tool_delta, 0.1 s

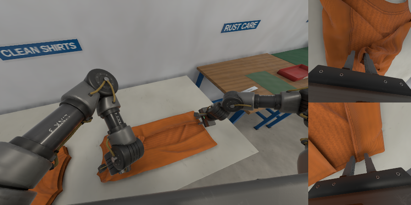R 306 633 402, -11 94 33, -22 -34 91, 28. L -141 623 171, -5 95 31, -21 -31 93, 28. Base. Head -6 48. Camera 660, 0 74 67, 100 0 0

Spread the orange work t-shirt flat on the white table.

R499496498500500500504 L499496498500500503503 B500500500 E500500
